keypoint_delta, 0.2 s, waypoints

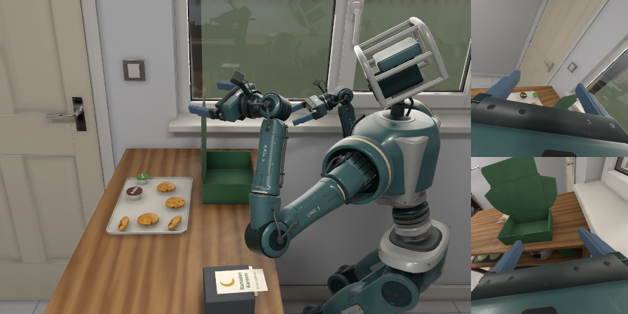R 220 563 1580, -92 38 -13, -14 0 99, 110. L -68 345 1114, -79 7 61, 56 -30 77, 110. Base. Camera 765, 1 42 91, 100 -1 0

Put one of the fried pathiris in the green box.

R500500500 L472491503494466490498490498 B500500500
